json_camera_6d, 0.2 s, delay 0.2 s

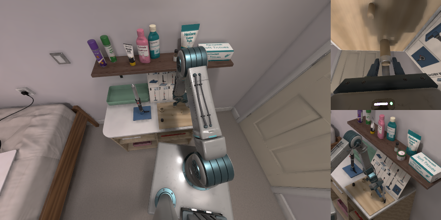R 226 -55 924, 63 22 75, -33 -80 51, 37. Camera 1534, 0 -54 -84
{"arm": {"position": [0.226, -0.055, 0.924], "rotation": [-0.705, 0.562, 0.433, -0.325, -0.798, 0.507], "gripper": 0.037}}

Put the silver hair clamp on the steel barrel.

{"arm": {"position": [0.226, -0.059, 0.918], "rotation": [-0.705, 0.561, 0.433, -0.325, -0.799, 0.507], "gripper": 0.000}}
